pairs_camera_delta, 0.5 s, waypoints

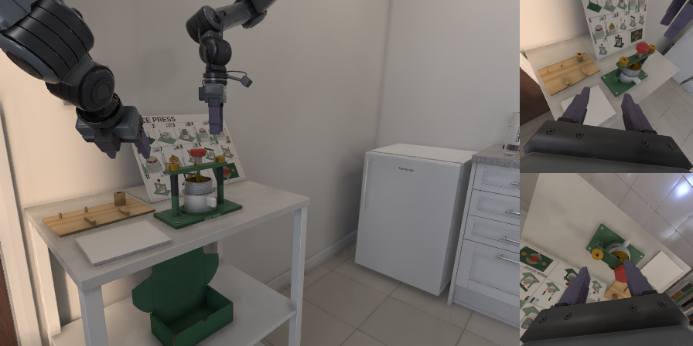R -125 -127 893, -2 97 23, 1 23 -97, 62. L -269 -47 640, -5 41 91, 100 0 6, 58. Base. Camera 334, 1 -97 -24

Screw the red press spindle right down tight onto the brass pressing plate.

R: position x=+22 y=-15 z=+12 rotation rx=+0.6 ry=-13.3 rz=-3.4 | L: position x=+0 y=+0 z=+0 rotation rx=+0.3 ry=-0.2 rz=+0.0 | base forward=+0 left=+0 turn_left=+0.0
